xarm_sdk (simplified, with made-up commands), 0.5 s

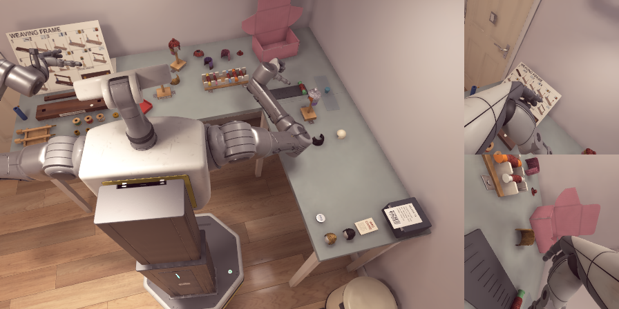R 688 -538 894, 10 -73 -68, 99 10 5, 62, tips 10 -3 134, 16 104 135, 7 47 80, -11 44 71. L 542 339 1198, 65 -62 -43, -63 -76 14, 104, tips 9 10 133, 25 -112 135, 6 -113 135, -11 -113 131. Base. Camera -411 -188 1954, 53 -4 -85, -9 -100 -1
right.set_servo_cartesian([687.8, -537.6, 893.8, 176.1, 47.1, 92.7])
right.set_gripper_position(509)
right.move_thumb(9.9, -2.6, 133.9)
right.move_index(15.7, 104.3, 135.5)
right.move_middle(7.1, 47.2, 80.4)
right.move_ring(-10.6, 43.6, 71.2)
left.set_servo_cartesian([541.8, 339.0, 1197.9, 161.8, -63.1, -23.2])
left.set_gripper_position(850)
left.move_thumb(8.8, 9.9, 133.1)
left.move_index(24.9, -112.5, 134.8)
left.move_middle(6.5, -112.5, 135.3)
left.move_ring(-11.4, -113.3, 131.3)
base.move(0.0, 0.0, 0.0)

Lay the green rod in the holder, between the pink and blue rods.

right.set_servo_cartesian([668.9, -625.4, 870.4, 176.1, 46.6, 92.6])
right.set_gripper_position(508)
right.move_thumb(9.4, -2.1, 133.9)
right.move_middle(7.1, 47.2, 80.5)
right.move_ring(-10.6, 43.7, 70.5)
left.set_servo_cartesian([541.7, 338.4, 1198.1, 161.9, -63.1, -23.3])
base.move(-0.1, 0.0, 0.0)
